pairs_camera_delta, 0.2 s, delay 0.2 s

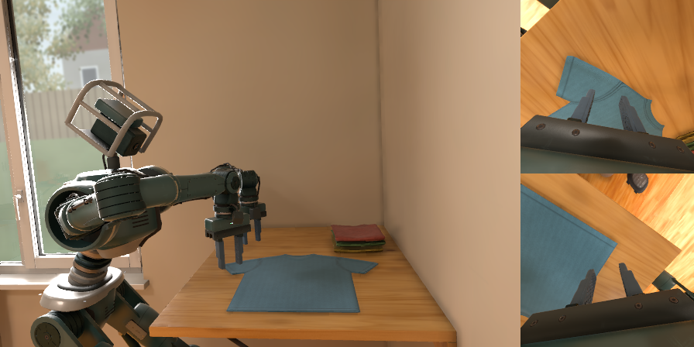R -78 229 1013, 6 99 11, -81 11 -58, 42. L -30 227 1347, 7 99 11, 81 -12 58, 44. Base. Camera 451, -6 -99 -11

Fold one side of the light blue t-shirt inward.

R: position x=+10 y=+34 z=-7 rotation rx=+0.9 ry=+16.6 rz=+1.6 | L: position x=-21 y=+21 z=-8 rotation rx=+1.0 ry=+16.6 rz=+1.8 | base forward=+0 left=+0 turn_left=+0.0
